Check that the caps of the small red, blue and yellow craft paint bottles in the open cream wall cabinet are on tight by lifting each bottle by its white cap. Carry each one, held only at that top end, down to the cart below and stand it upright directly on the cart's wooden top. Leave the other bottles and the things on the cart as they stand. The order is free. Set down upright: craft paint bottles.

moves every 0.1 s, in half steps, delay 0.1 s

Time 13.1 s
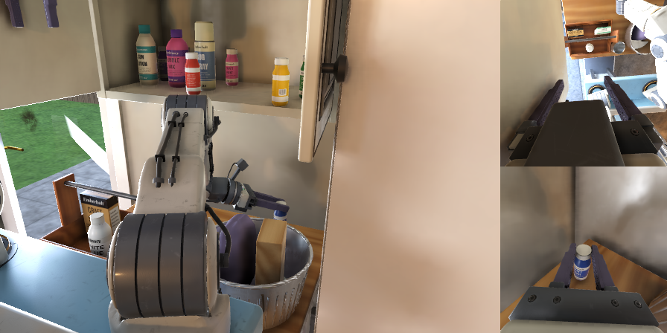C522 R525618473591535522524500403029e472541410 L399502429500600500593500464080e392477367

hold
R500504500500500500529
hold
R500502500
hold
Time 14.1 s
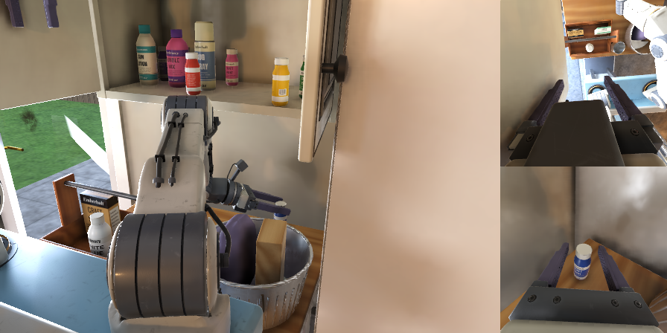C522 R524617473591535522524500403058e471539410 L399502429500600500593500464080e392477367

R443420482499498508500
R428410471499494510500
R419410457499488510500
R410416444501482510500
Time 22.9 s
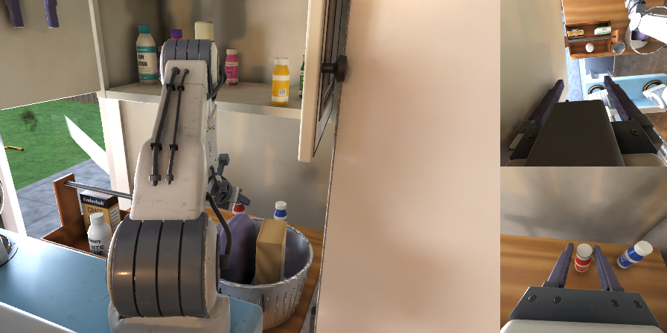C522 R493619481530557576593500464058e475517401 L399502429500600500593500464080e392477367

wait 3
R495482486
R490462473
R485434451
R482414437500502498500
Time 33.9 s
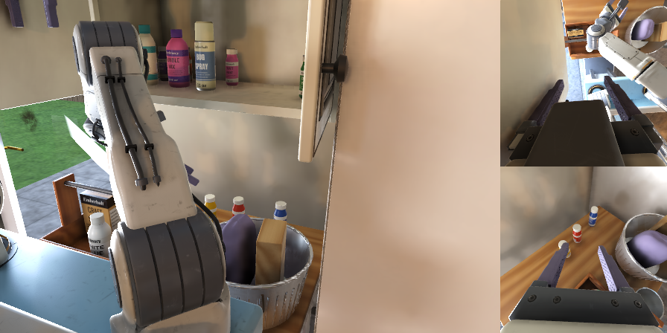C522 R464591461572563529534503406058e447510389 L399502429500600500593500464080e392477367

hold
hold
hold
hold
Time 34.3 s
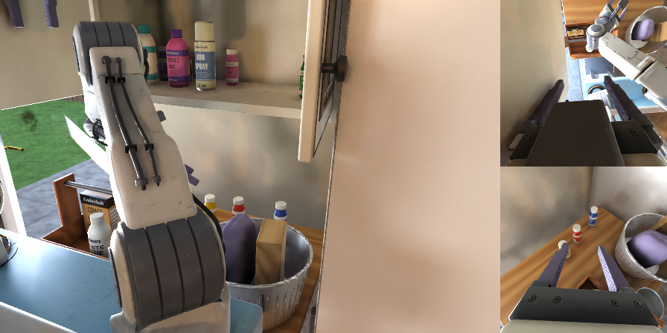C522 R464591461572563528534503406058e447510389 L399502429500600500593500464080e392477367

hold
hold
hold
hold
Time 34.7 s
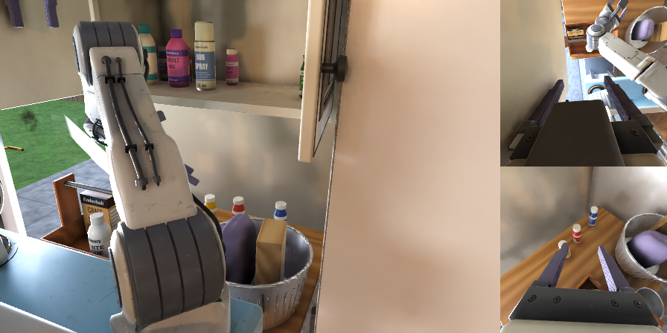C522 R464591461572563528534503406058e447510389 L399502429500600500593500464080e392477367

done
